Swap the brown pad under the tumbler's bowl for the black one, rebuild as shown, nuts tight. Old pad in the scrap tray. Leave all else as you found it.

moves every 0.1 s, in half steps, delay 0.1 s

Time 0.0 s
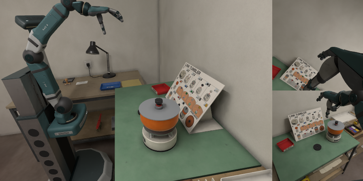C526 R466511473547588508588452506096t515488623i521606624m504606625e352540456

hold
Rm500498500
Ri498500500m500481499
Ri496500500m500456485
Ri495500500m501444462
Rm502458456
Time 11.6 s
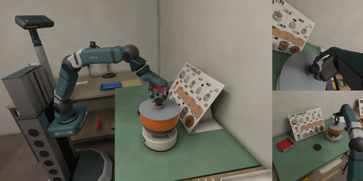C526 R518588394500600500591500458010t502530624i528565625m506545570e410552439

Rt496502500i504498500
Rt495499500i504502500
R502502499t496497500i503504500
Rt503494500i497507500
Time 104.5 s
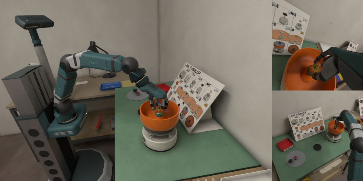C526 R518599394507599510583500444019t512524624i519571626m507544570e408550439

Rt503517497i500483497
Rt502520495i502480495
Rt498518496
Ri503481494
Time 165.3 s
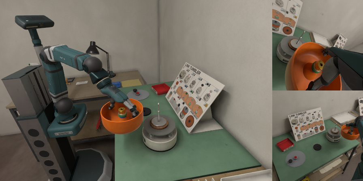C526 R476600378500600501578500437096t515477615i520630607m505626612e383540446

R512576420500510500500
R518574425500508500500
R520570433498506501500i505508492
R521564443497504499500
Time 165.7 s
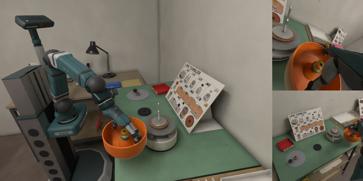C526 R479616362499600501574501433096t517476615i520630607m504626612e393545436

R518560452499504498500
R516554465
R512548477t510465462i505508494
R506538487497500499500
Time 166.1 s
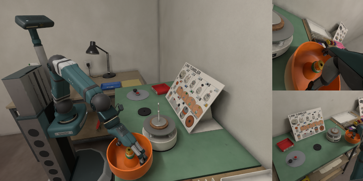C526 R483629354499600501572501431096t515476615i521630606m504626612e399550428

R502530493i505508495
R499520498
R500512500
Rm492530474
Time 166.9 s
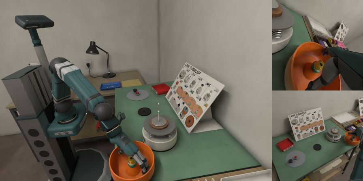C526 R484635352500600499572499431096t515477615i521630607m505626612e401551427

Rm491530474
Rt510465462i505508495
R501498504
hold
Ri505508494m491529473
hold
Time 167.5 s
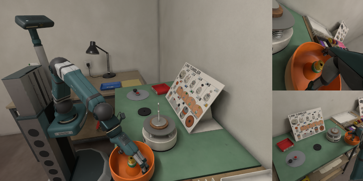C526 R484635352500600499572499431096t515477615i521630608m504626612e401551427

hold
Rt503484491i502490509m498501503
R500496500t501498501i501486510m500492507
Rt499501501i500486510m500491507
R500496500t499503501
R501482502t499512504i499504495m501506493
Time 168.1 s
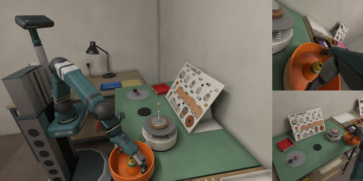C526 R484635352500600499572499431096t516476617i522617618m503618619e401551427

R501466502t500530507i499492500m501500495
R501454502t500498499i500501500m500499501
R504450505502502499500t500491497i500501501m500498503
R514446517504502499500i500503500m500500503
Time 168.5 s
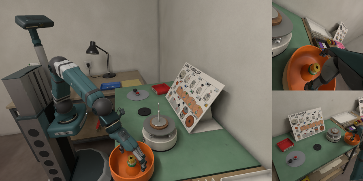C526 R484627353500600500572500431096t515490622i521615618m504619616e399549429

R524440528505502496500i500498502m500497503
R534436540506504494500t500515504i500489504m500494501
R541430550508504491500t500499499i500498501m500497502
R548428556510504491500t500512503i500494502m500496501
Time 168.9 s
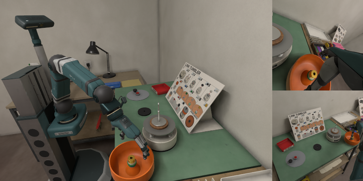C526 R489615359504600504571500429096t515486620i521611620m504615619e398547433

R549432560510504491500t500520504i500489503m500494502
R551434561510504491500t500495498i500504498m500502499
R552436563510504491500t500498500i500501500m500500501
R553438565510504491500t500482495i500510497m500504500
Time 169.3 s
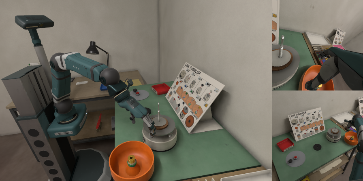C526 R500600372511599510568500427096t515492622i521608621m504613620e399547437

R555440566509504489500
R554446564509502489500
R552454563510502491500
R545468555508502491500
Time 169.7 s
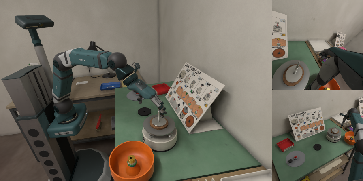C526 R511588385519597517567500426096t515480619i521614619m504615620e403548439

R536482545506502492500
R524496530504502494500
R514506517
R507508508
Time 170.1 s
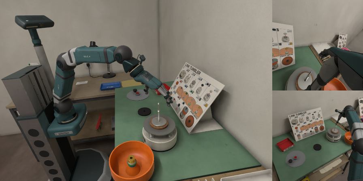C526 R517585393523595521566500425096t515479618i521615619m504615620e405548440

hold
hold
R500500500500500500500
hold
hold
hold
R499500498
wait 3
Rm500499500
Rt500502501i498498502m500484502
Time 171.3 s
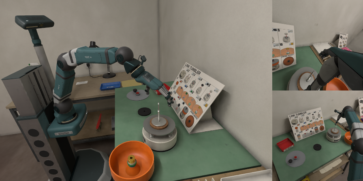C526 R518586393523595521566500425096t515479618i521615619m504615620e405548440

Rt500505503i496494504m500453492
Rt500508504i495492504m501435466
Rt500507504i496492503m502450457
Rm502475463
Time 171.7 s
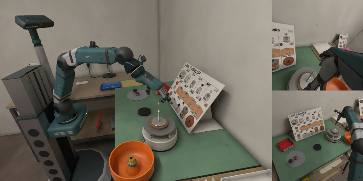C526 R518586393523595521566500425079t515485622i516607623m505550592e405548440

Rm501493482
Rm500498494
Rm500499498
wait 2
R498508501
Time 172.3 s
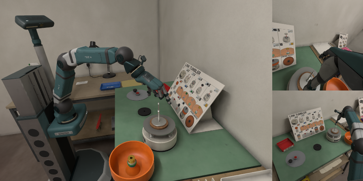C526 R518586393523595521566500425072t515488623i515606623m506543575e405548440

R498522501
R497540499
R497558499
R497570499
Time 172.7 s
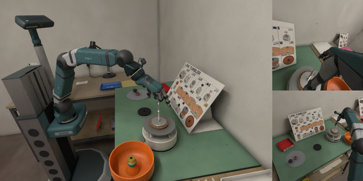C526 R517592393523595521566500425072t515488623i515606623m506543574e404548441

R500578500
R500582500
R500580500
R498568501
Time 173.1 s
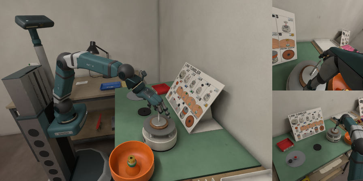C526 R517608393523595521566500425072t515488623i515606623m506543574e405548440

R499552498
R499536498
R500522500
R498510501
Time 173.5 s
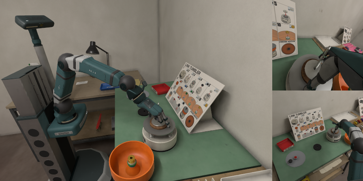C526 R517618393523595521566500425072t515488623i515606623m506543574e406549440

hold
hold
hold
R502500499t500514501i500484502
Rt500516501i500482502
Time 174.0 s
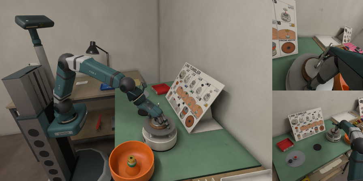C526 R517619393523595521566500425067t515491624i515602624m506543574e406549440

Rt500514501
Rt500501501i500498501
Rt500507502i500491502m500500498
Rt501514502i501485502m500500497
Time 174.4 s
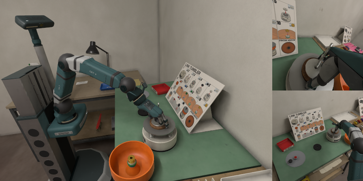C526 R517619393523595521566500425058t515497625i515595625m506543574e406549440

Rt501517501i501482501m500500497
Rm500500497
Rm500500497
Rm500500497
Rm500500497
hold
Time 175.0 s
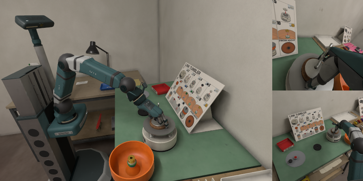C526 R517619393523595521566500425057t515497625i515594626m506543568e406549440

Rm500500497
R500498500
R500490500m500500497
R500478500
R500464500
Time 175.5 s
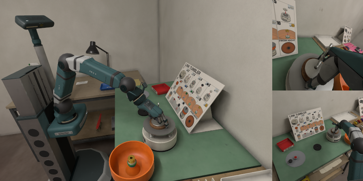C526 R517618393523595521566500425057t515497625i515594626m506543565e406549440

R500452500m500501499
R500436500
R500424500
R500414500
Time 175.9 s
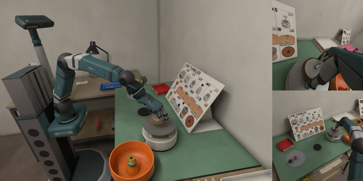C526 R517607393523595521566500425057t515497625i515594626m506544563e404548440

R500414500
R500420500
R501434504
R501448510
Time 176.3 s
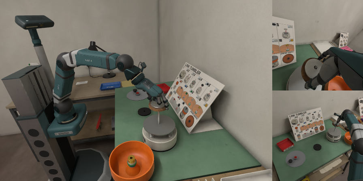C526 R517590393523595521566500425057t515497625i515594626m506544563e404548441

R504462524500496500500
R507476542500492500500
R513488559500490500500
R514498575500486500500
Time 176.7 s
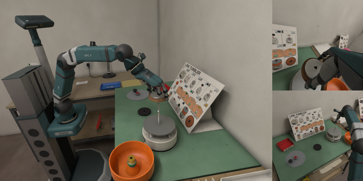C526 R518583399523595522569500427057t515497625i515594626m506544563e404547443

R516504587500484500500
R517510599500482500500
R521518609500482500500
R521522611502480499500
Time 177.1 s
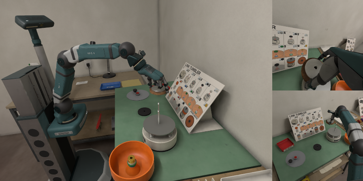C526 R521584418520595524577500436057t515497625i515594626m506544563e402546448

R521524611502480499500
R519526611500480500500
R520528613500480500500
R520530613502480499500
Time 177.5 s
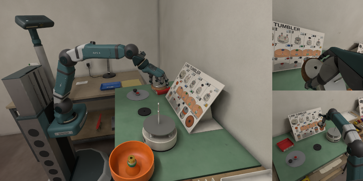C526 R525590441516595527585500448057t515497625i515594626m506544563e403546453

R521532611502480499500
R519532610500480500500
R519534610500480500500
R519536610502482499500
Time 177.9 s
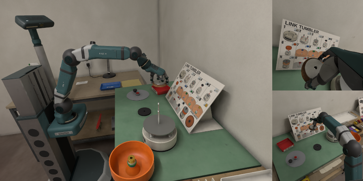C526 R529597463512595528592500461057t515497625i515594626m506544563e407547458

R521536609502482499500
R519538610502482499500
R519540610502482499500
R518540608502482499500
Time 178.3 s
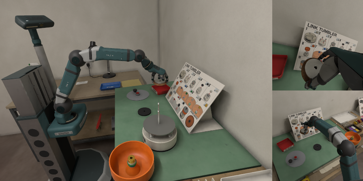C526 R533605486508595530596500473057t515497625i515594626m506544563e413551464

R517542606500484500500
R517546604500484500500
R517548604502484499500
R517548599501486497500
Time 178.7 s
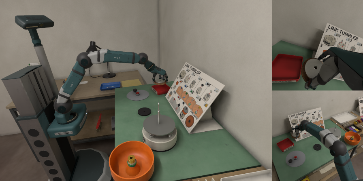C526 R537614507504595531599501485057t515497625i515594626m506544563e421557472

R515548592502488499500
R513548578502490499500
R510544564500490500500
R508540550499492498500
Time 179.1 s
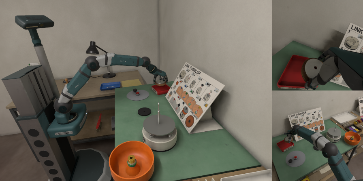C526 R540625525502595531600500494057t515497625i515594626m506544563e427565479

R505536536
R500528521502498499500
R499518511
hold
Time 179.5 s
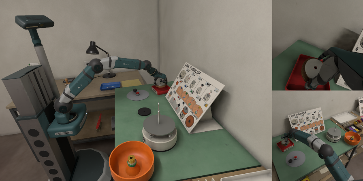C526 R540632532501595531600500497057t515497625i515594626m506544563e430569481

R500502500
hold
hold
R506506500
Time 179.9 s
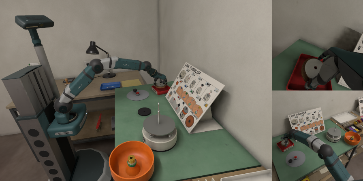C526 R540633532501595532600500497057t515497625i515594626m506544563e430569481

R511516501
R511528501
R507534502
R504532501
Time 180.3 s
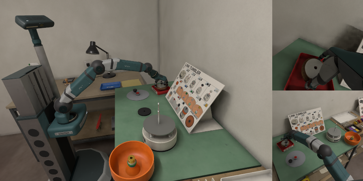C526 R542638532501595531600500497057t515497625i515594626m506544563e432572482

R502526499
R499516498
R499510498
R500504500
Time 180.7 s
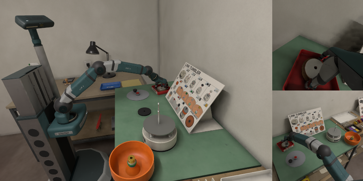C526 R543642532501595531600500497057t515497625i515594626m506544563e433573482

hold
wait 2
Rt500509501i500492501
R500494500t500499500i500499500
R500480500t500498500i500502500
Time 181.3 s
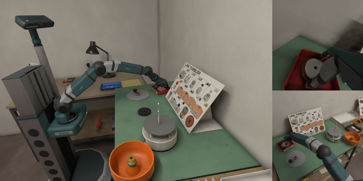C526 R543642532501595531600500497058t515497624i515594626m506544563e433573482

R499464498t500496500i500504500
R499456496t500495499i500507499m500499503
R496458493t500497499i500506499m500500506
R487466479500502500500t500498500m500500506
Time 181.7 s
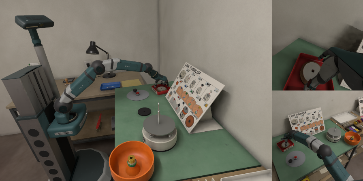C526 R542634532501595531600500497066t515491624i515601625m506544566e431571482

R476472459500504500500m500500506
R466476440500508500500m500500505
R460482427500510500500m500500504
R454484416500510500500
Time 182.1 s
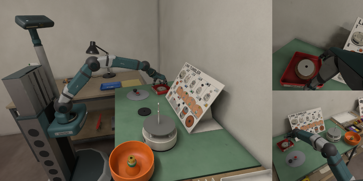C526 R536629520503595532600499492068t515491624i515602624m506544573e423561476

R450488411499512503500
R449492407499512503500
R451496407499512503500
R451498407498514501500
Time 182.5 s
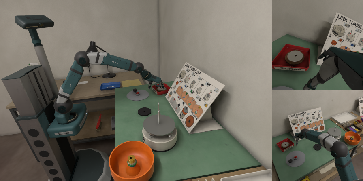C526 R526627502506595531599500483068t515491624i515602625m506544574e412551468

R450498405500514500500
R448500405501516502500
R451504407499516503500
R450506405499516503500
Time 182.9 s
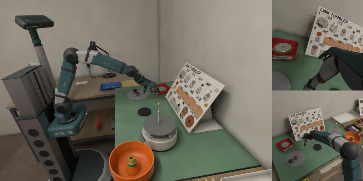C526 R515627482509595531596500472068t515491624i515602625m506544574e401545462

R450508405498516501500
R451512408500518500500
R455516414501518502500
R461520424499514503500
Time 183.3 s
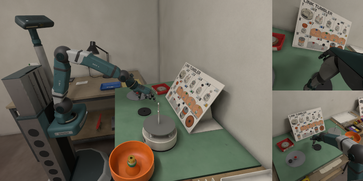C526 R505630464513595530592500460068t515491624i515602625m506544574e392541458

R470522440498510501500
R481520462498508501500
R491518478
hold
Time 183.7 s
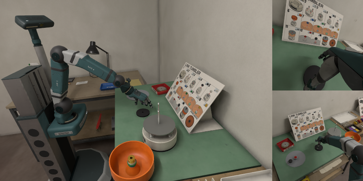C526 R501634456514595528589500455068t515491624i515602625m506544574e390541456

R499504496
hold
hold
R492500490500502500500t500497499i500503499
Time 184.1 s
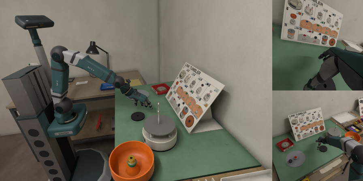C526 R501634455514595528589500455068t515491624i515602625m506544574e390541456

R482500478500506500500
R468500466500508500500
R462500460500510500500
R464500461500510500500
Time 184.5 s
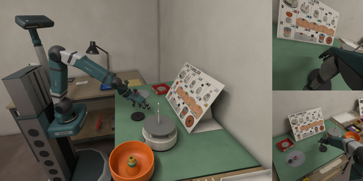C526 R495635449516595527587500450072t515488623i515605624m506544574e385540456

R471500467500508500500
R479500475500506500500
R486500483
hold
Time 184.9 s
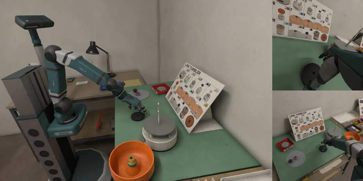C526 R490634444518595527584500446072t515488623i515605624m506544574e381539456

hold
R499500498501500502500
hold
R500500500500500500500
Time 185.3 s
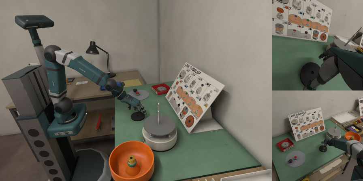C526 R490635444517595526584500446072t515488623i515605624m506544574e381539456

hold
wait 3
R500514500
R500528500
R500538500
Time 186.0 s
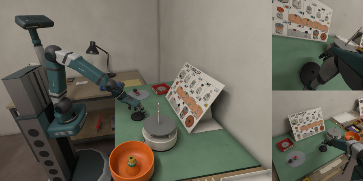C526 R490637444517595526584500446072t515488623i515605624m506544574e383540455

R500538500
R499528498
R499518498
hold
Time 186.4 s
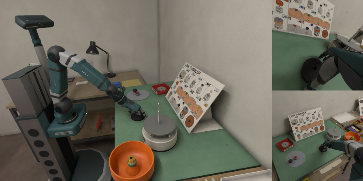C526 R490643444517595526584500446072t515488623i515605624m506544574e387540455

hold
hold
Rt500502501i500498501
Rt500517502i500482502
hold
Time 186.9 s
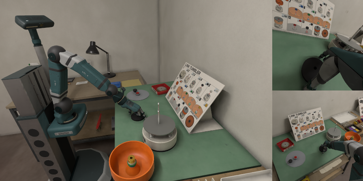C526 R490644443517595526584500446067t515491624i515601625m506544574e387540455

R499500503t500512500i500487500
Rt500501502i500500501
R500500500t500506502i500492502m500500498
Rt501512502i501485502m500500497
